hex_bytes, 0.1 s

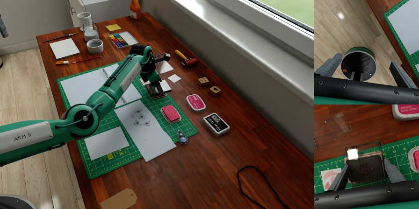R 6 711 800, 32 94 12, 37 -1 -93, 77. L -606 422 781, 0 100 0, 95 0 -31, 110. Camera 746, 0 72 69, 100 0 0

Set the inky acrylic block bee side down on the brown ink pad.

7FF8018007FF80C800179800800800800800800000
